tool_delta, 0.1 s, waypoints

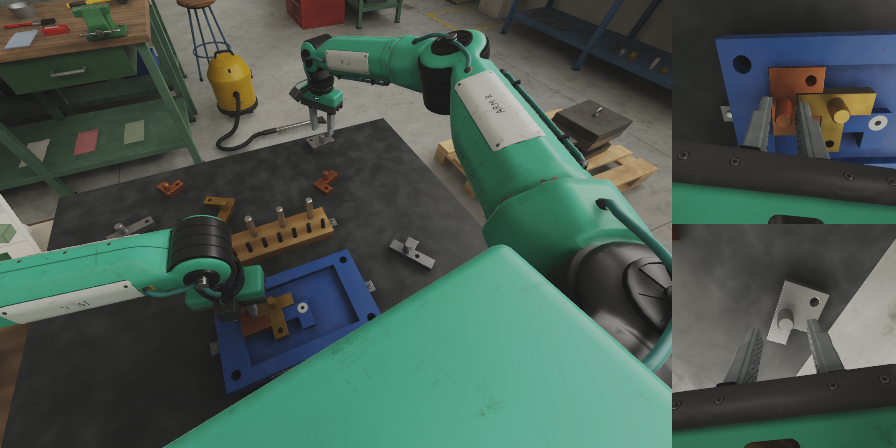R -40 507 749, -1 100 0, -86 -1 51, 45. L -170 517 190, 0 100 0, 98 0 19, 24. Base. Camera 572, 0 79 61, 100 0 0

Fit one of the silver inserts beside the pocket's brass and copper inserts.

R500500500500500499500 L500500499500500501500 B500499500
